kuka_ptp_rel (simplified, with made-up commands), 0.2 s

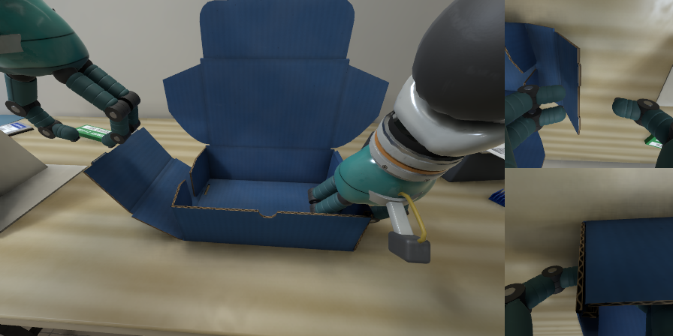R joints 77 54 -88 126 48 -77 11, 398 -137 817, 34 -2 -94, 6 100 0, 5, tips 0 -11 128, 12 11 131, -12 11 130. L joints 98 72 -93 121 85 -67 -23, 433 206 928, 17 -3 -99, 8 100 -1, 44, tips 0 31 130, 12 -30 130, -12 -30 130. Torso joints 475. Base. Head 0 34. Camera 196 0 1046, 82 0 -57, 0 -100 0

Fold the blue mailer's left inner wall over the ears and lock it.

R: GRIP(0.0)
L: PTP_REL {A1 0.00, A2 0.17, A3 0.04, A4 -0.05, A5 0.11, A6 -0.02, A7 -0.24}
L: GRIP(43.7)
